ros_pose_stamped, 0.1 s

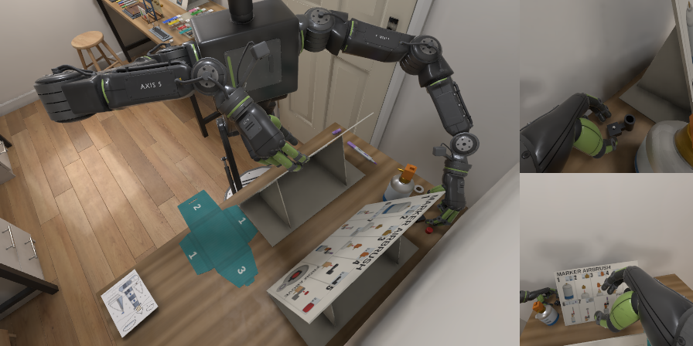R 460 -14 382, 5 63 -77, 100 -8 0, 40, tips 15 19 124, 24 74 125, 6 74 125, -10 40 66, -21 39 60. L 561 370 33, -5 -50 -86, -100 9 1, 36, tips 15 -22 124, 23 -74 125, 6 -73 125, -10 -40 66, -21 -39 59. Base. Camera 814 -165 825, -59 11 -80, 30 95 -9
right_pose: {position: {x: 0.4600, y: -0.0139, z: 0.3819}, orientation: {x: -0.690, y: -0.639, z: -0.250, w: 0.229}}
right_gripper: {position: 0.0399}
right_thumb: {thumb_x: 0.0151, thumb_y: 0.0194, thumb_z: 0.1243}
right_index: {index_x: 0.0236, index_y: 0.0742, index_z: 0.1253}
right_middle: {middle_x: 0.0062, middle_y: 0.0745, middle_z: 0.1254}
right_ring: {ring_x: -0.0098, ring_y: 0.0403, ring_z: 0.0662}
right_little: {little_x: -0.0214, little_y: 0.0389, little_z: 0.0595}
left_pose: {position: {x: 0.5606, y: 0.3702, z: 0.0329}, orientation: {x: 0.650, y: -0.714, z: 0.174, w: 0.195}}
left_gripper: {position: 0.0361}
left_thumb: {thumb_x: 0.0152, thumb_y: -0.0223, thumb_z: 0.1241}
left_index: {index_x: 0.0234, index_y: -0.0737, index_z: 0.1251}
left_middle: {middle_x: 0.0065, middle_y: -0.0729, middle_z: 0.1247}
left_ring: {ring_x: -0.0095, ring_y: -0.0401, ring_z: 0.0657}
left_little: {little_x: -0.0215, little_y: -0.0391, little_z: 0.0590}
base: {forward: 0.0000, left: 0.0000, turn_left: 0.000}

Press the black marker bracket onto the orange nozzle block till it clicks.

right_pose: {position: {x: 0.4605, y: -0.0140, z: 0.3818}, orientation: {x: -0.690, y: -0.639, z: -0.250, w: 0.229}}
right_gripper: {position: 0.0398}
right_thumb: {thumb_x: 0.0154, thumb_y: 0.0197, thumb_z: 0.1245}
right_index: {index_x: 0.0235, index_y: 0.0745, index_z: 0.1252}
right_middle: {middle_x: 0.0061, middle_y: 0.0746, middle_z: 0.1254}
right_little: {little_x: -0.0213, little_y: 0.0395, little_z: 0.0589}
left_pose: {position: {x: 0.5610, y: 0.3625, z: 0.0210}, orientation: {x: 0.647, y: -0.716, z: 0.173, w: 0.196}}
left_gripper: {position: 0.0275}
left_thumb: {thumb_x: 0.0152, thumb_y: -0.0274, thumb_z: 0.1237}
left_index: {index_x: 0.0234, index_y: -0.0699, index_z: 0.1251}
left_middle: {middle_x: 0.0065, middle_y: -0.0692, middle_z: 0.1248}
left_ring: {ring_x: -0.0095, ring_y: -0.0407, ring_z: 0.0657}
left_little: {little_x: -0.0209, little_y: -0.0391, little_z: 0.0584}
